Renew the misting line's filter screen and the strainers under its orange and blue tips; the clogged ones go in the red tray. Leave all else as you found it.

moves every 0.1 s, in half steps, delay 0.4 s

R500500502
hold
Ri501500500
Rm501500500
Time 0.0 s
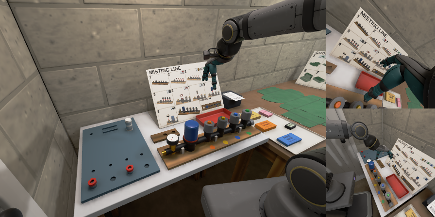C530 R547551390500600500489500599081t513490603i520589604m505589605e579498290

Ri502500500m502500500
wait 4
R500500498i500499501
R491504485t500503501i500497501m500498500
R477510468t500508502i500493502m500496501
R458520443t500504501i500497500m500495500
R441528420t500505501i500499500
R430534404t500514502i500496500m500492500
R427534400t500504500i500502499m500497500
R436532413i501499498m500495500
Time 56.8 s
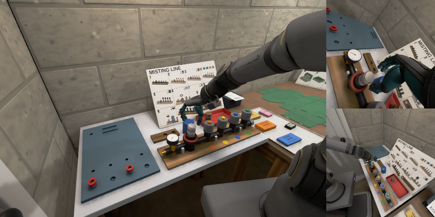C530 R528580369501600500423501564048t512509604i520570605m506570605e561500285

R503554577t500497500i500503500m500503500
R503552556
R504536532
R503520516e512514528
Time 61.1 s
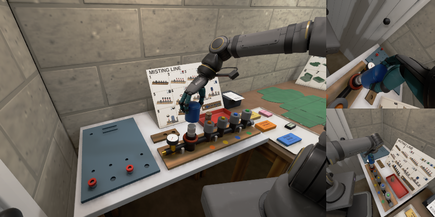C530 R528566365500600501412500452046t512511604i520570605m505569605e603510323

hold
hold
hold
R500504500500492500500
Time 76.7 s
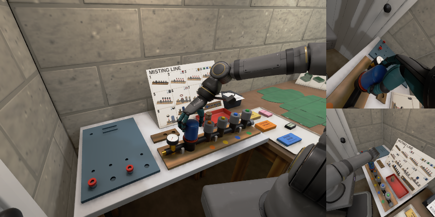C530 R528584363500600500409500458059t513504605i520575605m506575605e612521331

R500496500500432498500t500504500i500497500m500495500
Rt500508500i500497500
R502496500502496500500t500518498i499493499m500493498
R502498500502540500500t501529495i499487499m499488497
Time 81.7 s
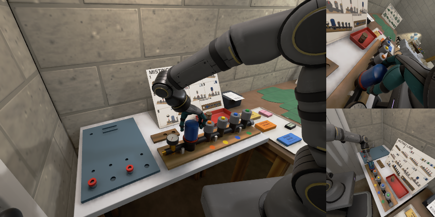C530 R528585363500600500592500538061t513502605i520575606m505576605e559503310

R502500500500356500500
R502498500500366500500e574504461
R502498502500380502500
R501496504501392504500
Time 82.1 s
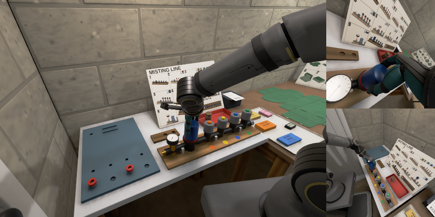C530 R528585363500600499535501594060t513503605i520575606m505575605e573498298

R501496506503398504500
R501496506502402502500
R503498504502398502500e604536594
R503500504500386500500
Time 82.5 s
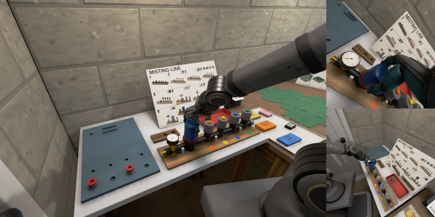C530 R528585362501600499462501593059t513503605i520575606m505575605e585498290

R502504502498370500500
R502510502498358498500e597616662
R502510500500354498500
R502508500500352498500
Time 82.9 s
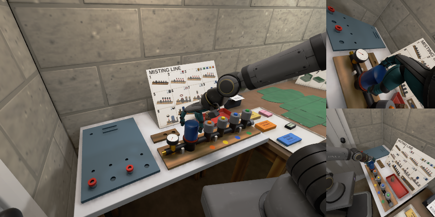C530 R527584363500600501419499559059t513503605i520575606m505575605e598501298

R500506502500352500500
R500502502500352500500
R500502502500354500500
R500500500500354500500
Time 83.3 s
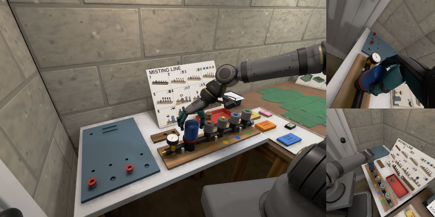C530 R528585363500600500401500485059t513503605i520575606m505575605e615516322

R500498500500360500500t500502500i500498500m500497500
R500496502500394500500t500507500i500493500m500492500
R500496502502436500500t500511500i500489500m500489500
Rt500506500i500498500m500497500
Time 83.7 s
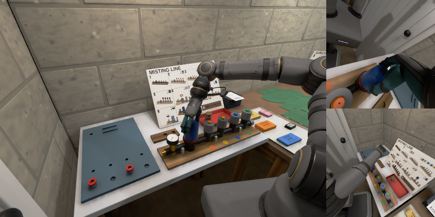C530 R528585363499600500443499418059t513503605i520575606m505575605e608532343

R502496500502500500500t500516499i500496500m500496499
R502496500502544500500t501527495i499491499m500490497
R502496500502586500500t501530494i499488499m500488497
R502496498500620500500t502532491i499484497m500484495
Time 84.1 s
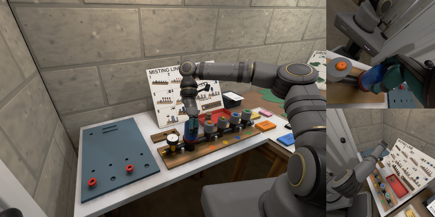C530 R528586363499600499496499400048t514507605i520568606m505568606e595538352

R500496498500632500500t502532491m500483495
R500496498498638500500
R500494500500638500500
R500494500500640500500m499484496
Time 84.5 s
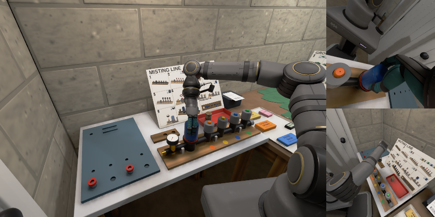C530 R528586363500600500472500404046t513510605i520568606m505568605e598537350

R502494500500640502500t503530493i498487498m499485497
R502494500500640502500t503527494i498488498m499486497
R502492500500638502500t503525495i498489498m500487497
R502492502500634502500t502522496i498490499m500488497
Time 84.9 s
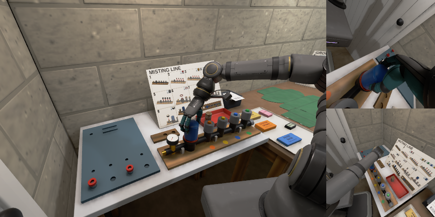C530 R528586363501600500414501449045t513510605i521567605m506568605e612529338

R502494502500630502500t502520497i499491499m500489497e382406356
R502496502500620500500e380434379
R502500500498610500500t502521496i499489498m500487496e394458407
R502500500498604500500t502524495i498487498m500485496
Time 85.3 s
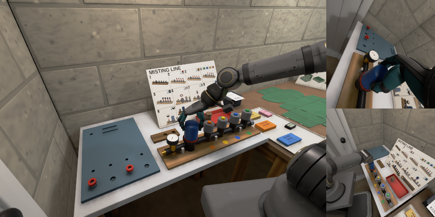C530 R528585363500600500403500523045t513510605i520568605m505569606e613512317

R502500500500606500500t502527494i498485498m500483496
R502498500500612500500t502530492i498483497m500482495
R502498500502622500500m500481495
R502498502502630500500
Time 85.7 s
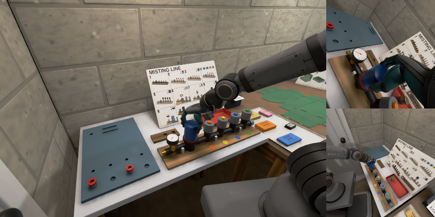C530 R528585363500600499437501578045t514511605i521569605m505569606e595499296

R502498502502636500500m500482495
R502498500502638500500t501528493i498484498
R502498500502638500500t501527494i498486498m499484496
R502498500500636498500t501526494i498487498m499485496e411524565
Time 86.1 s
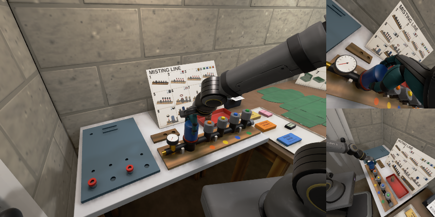C530 R528586363500600499495501600045t514511605i521569605m505569606e583498291

R502498500500636498500t500524495m500486496
R502498498500636498500t500523495i498488498
R502498498500622498500
R504498497500600500500m499486497
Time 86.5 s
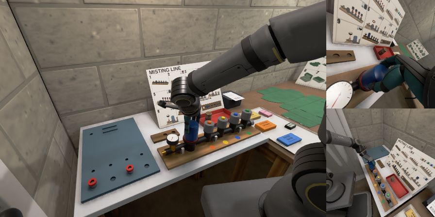C530 R528586363499600500565501576045t515511605i521568605m505569606e570498300

R503498495498582500500t505524495
R503496495498572500500t510524496
R502496500500556500500
R502498502500534500500t513522496m499488497
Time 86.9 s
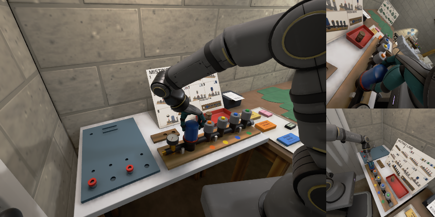C530 R527586363500600500599500513045t509511604i521568605m507570605e557504310

R503498504t515520497i497489499m500490497
Rt516518497m500491498
Rt516518497
Ri497489499m499492498
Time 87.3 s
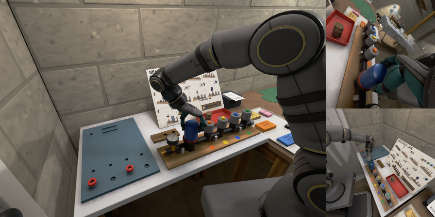C530 R528586362500600500597499476043t506512604i522568605m505567605e552507315

Rt510512499i498493500m499495499
R504496509t502503500i500498500m500499500
Rt500499500i501500500m501501500
R504496507500502502500t500499500i501501500m501501500
Rt501498500i500502500m500502500
Rt501498500i500502500m500502500
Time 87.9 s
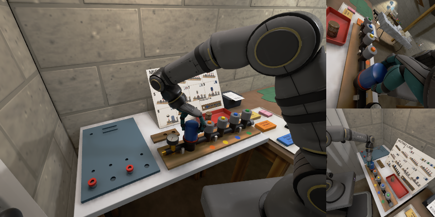C530 R527586362501600499596499473044t507511604i520569605m505566605e552508316

R503498504t503493500i500506500m500506500
Rt506490500i500507500m500510500
Rt505494500i500504500m500506500
hold
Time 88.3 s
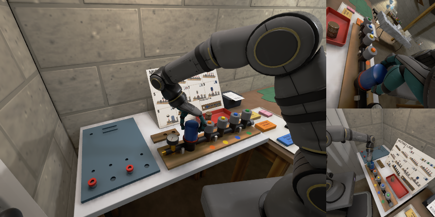C530 R527585362500600500596500472049t506509604i521571605m505569605e552508316

R502484500t502501501i499500500
R502464502i499499500m500499500
R504446501500494500500t501501500
R509440504500484500500
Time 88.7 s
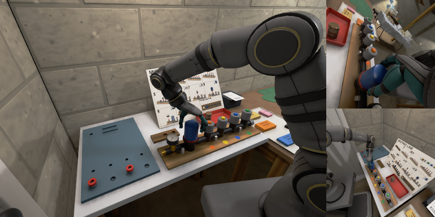C530 R528585363500600500596500472064t511501604i521577606m506577606e552508316

R516448507500466500500t500502500i500499500m500498500
R525464511500446500500t500501500i501500500m500499500
R533482514500426500500t500504500i500499500m500499500
R540494517500408500500t501511500i500496500m500496499
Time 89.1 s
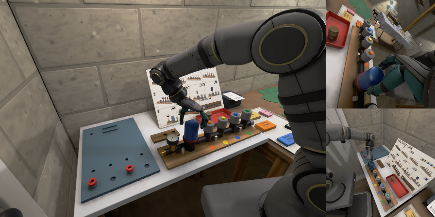C530 R528580363500600500596500473062t512502605i520576605m506577606e553507315

R545502520500396500500t500502500i500497500m500498500
R549506521502388500500t500507500i500496500m500495500
R549510521502386500500t500497500i500499500m500499500
R549512521502388500500t500499500m500499500
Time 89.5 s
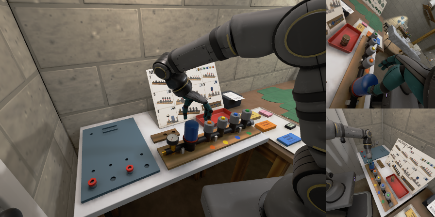C530 R531574364499600500600501503058t513504605i520575605m505575605e558503310

R544514518500396500500i500499500
R540516517500408500500m500499500
R533516514500424500500
R527516511502440500500
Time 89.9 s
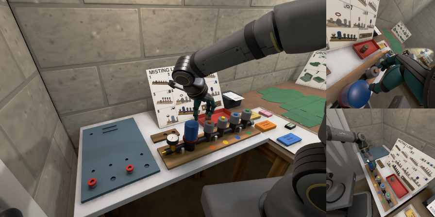C530 R539576368499600500580501560050t513509605i520572605m505571605e570499301

R518514509502456500500
R513512506500470500500
R509508504500482500500
R505506503
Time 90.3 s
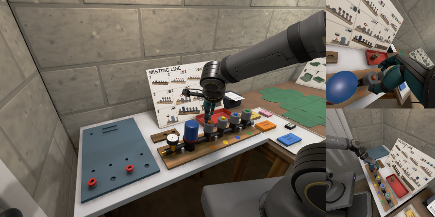C530 R545578370500600499540501591050t513508605i520571605m505571605e582498292

R503504504500496500500
R502504502500498500500
hold
hold
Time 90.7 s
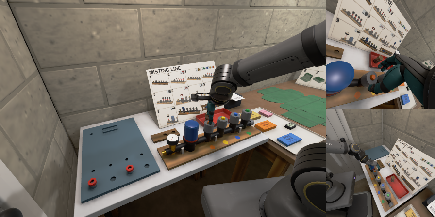C530 R547580371500600500524500597050t513508605i520571605m505571605e585498289

hold
R500514502
R500530502
R500542502
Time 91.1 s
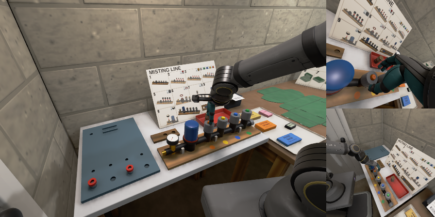C530 R547581371500600500523500597050t513508605i520571605m505571605e586498289

R500544502
R500536502
R500528500t500502500i500498500m500497500
R502518500t500508500i500492500m500492500
Rt500511500i500488500m500488500
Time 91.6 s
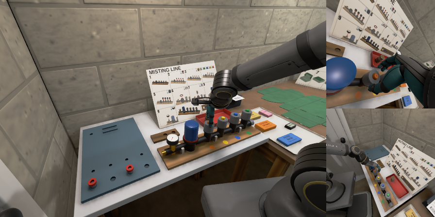C530 R547584371500600500523500597050t513508605i520571605m505571605e584498290

R502504502t500511500i500488500m500488500
Rt500506500i500499500m500499500
R500502500t500506499i499497499m500497499
Rt501518495i499492497m499492496
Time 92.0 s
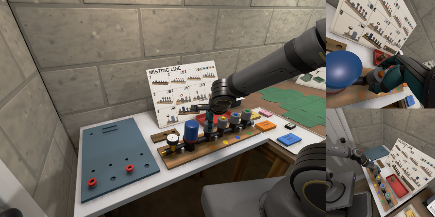C530 R547590371500600500523500597046t513510605i520569606m505568605e581498293

Rt502528490i498485496m499485494
hold
R502494502t503529490i498483496m500483495
R502484502t503528490
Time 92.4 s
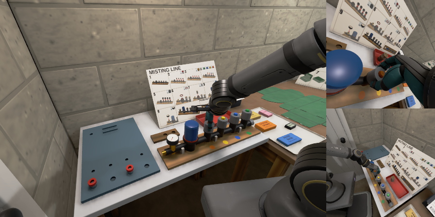C530 R547590371500600500523500597034t513517605i520563606m506563606e581498293

R502464502
R502438500
R500428500
R500432500
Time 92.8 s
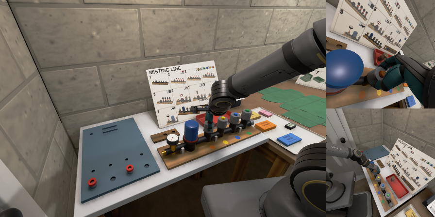C530 R547590371500600500523500597031t513518604i520562605m505562605e581498293

R500450502
R502472502
hold
hold
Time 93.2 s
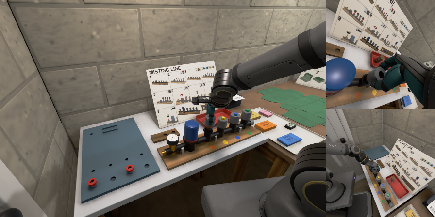C530 R547581371500600500523500597031t513518604i520561605m505561605e585498290

hold
R498492511500492500500t502528491i498486497m499485495
R494488524500484502500t502524492i499487497m500487495
R486496544500468502500t501522493i499488497m500488496
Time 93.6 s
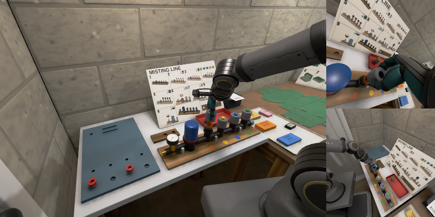C530 R547576371500600500523500597031t513518604i520561605m505561605e587498287

R481510561498454502500t501520494i499489497m500489496
R478528574500444500500t501519495i498490498m500490497
R479540578500440500500t501519495i498491498
R479546578502440500500t501518496i499492499
R480550573502444502500m499491497
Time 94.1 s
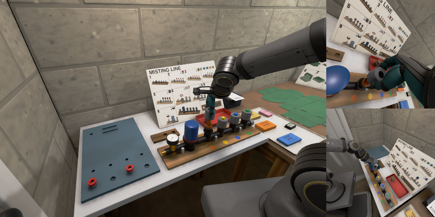C530 R546575374500600500515500599031t513517604i521561605m505561605e587498288

R483554571504450501500t501517496
R487558570504454501500
R487574568504454501500
R485594566502454502500m500492498e490540616
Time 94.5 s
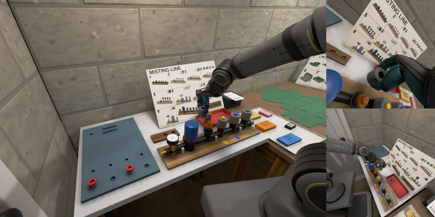C530 R542581385500600498484502599031t513517604i520561605m506561605e579498298

R486598554502462502500
R491590536500474502500
R495566517
R497548505
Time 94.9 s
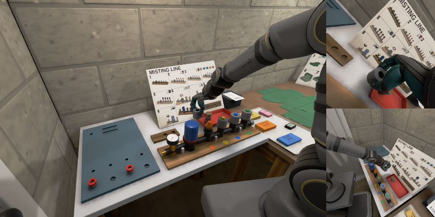C530 R539590396501600499457501590031t513517604i521560606m505561605e570500310

R498530502
R500518500t501515497i499493498
Rt501507499i499497499m500496499
Rt500499500i500501500m500501500
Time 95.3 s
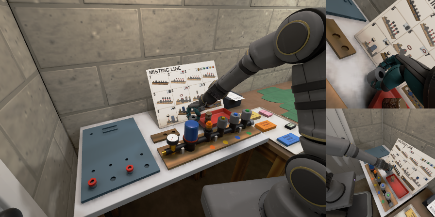C530 R537605403501600499442501582031t513517604i521561606m505561605e570507326

hold
R500502500t500499500i500502500m500502500
Rt500498500i500502500m500502500
Rt500496500i500504500m500504500
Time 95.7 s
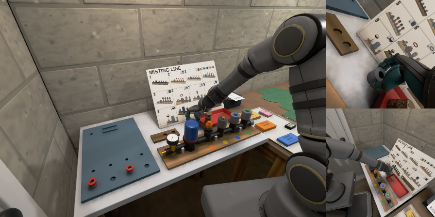C530 R537609403500600500442500581032t513516604i521561605m505561605e572508329

Rt500492500i500509500m500508500
Rt500494500i500507500m500506500
hold
Rt500499500
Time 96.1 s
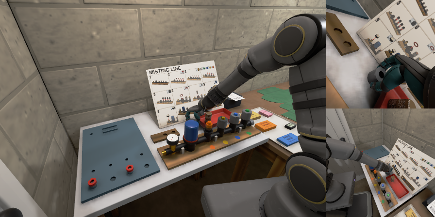C530 R537609403500600500442500581037t512514604i521563606m505564606e572508329

Ri499500500
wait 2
R502478500
R502456498t500501500m500499500
R506426487i500499500
R511408471t500503500i500498500m500498500
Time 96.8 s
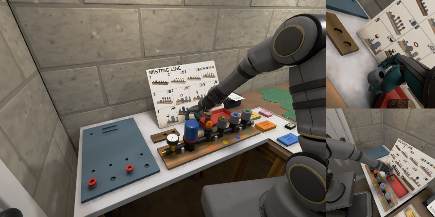C530 R537609403500600500442500581050t512508604i520571606m505571606e572509329

R520398445t501504500i500499500
R525400422t501508500i500497500m500496499
R534408402t500503500i500497500m500497500
R536420391t500504500m500497500
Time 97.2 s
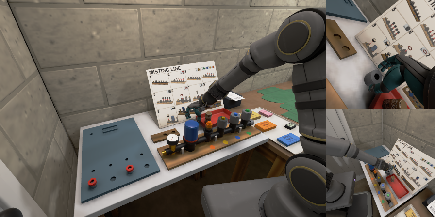C530 R537602402500600500442500581049t512508604i520570606m505570606e571506325

R536438391t500501500
R533454400t500502500i500499500
R527476421t500507499i500496499m500496499
R520492445t500501500i500499500m501499500
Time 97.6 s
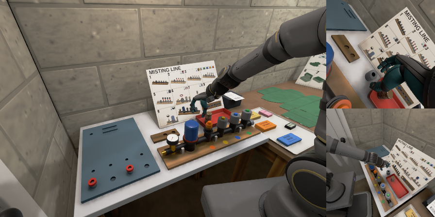C530 R541586390500600500442500581040t513514605i520567606m505566605e574499308

R510504469t500506499i500496499m500496499
R505508485t500497500i500499500m500501500
R503508495
Rm500501501
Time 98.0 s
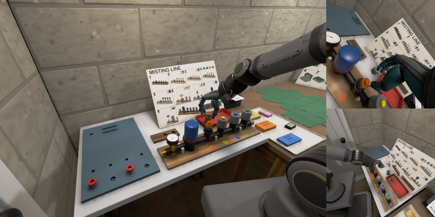C530 R546579374500600500442500581034t513518604i520564605m505564605e582498288

hold
hold
hold
R502514500
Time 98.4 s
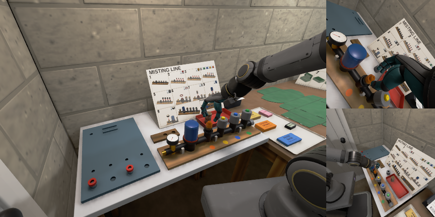C530 R547580371500600500442500581034t513517604i520563605m505564605e584498284

R502528500
R502538500
R502538500
R502530502
R500522500t500502500i500498500m500497499
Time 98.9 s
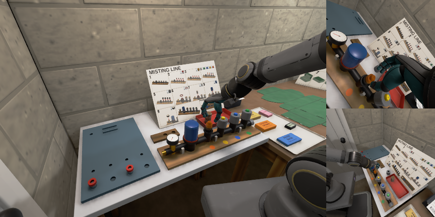C530 R547581371500600500442500581035t513516604i520563605m505563606e584498284

Rt500508500i500492500m500491499
R500508502t500504501i500496501m500496500
Rt500505500i500499500m500498500
Rt499500500i500499500m500499500
